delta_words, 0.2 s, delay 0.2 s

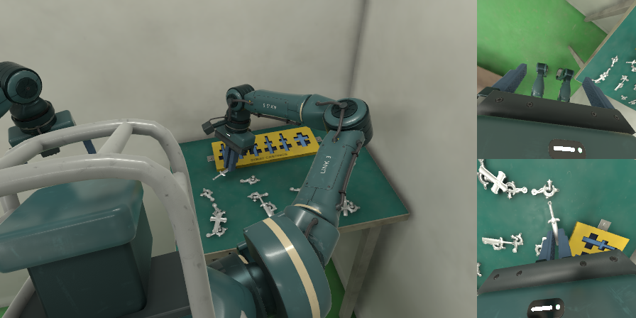R -74 720 731, -22 96 -17, -66 -1 75, 8. L -395 511 529, 0 100 0, 89 0 45, 110. Base. Camera 773, -5 69 72, 100 7 0

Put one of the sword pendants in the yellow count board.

R right 27 down 1 away 32 cw 41 tipright 1 close 8 L right 0 B500500500
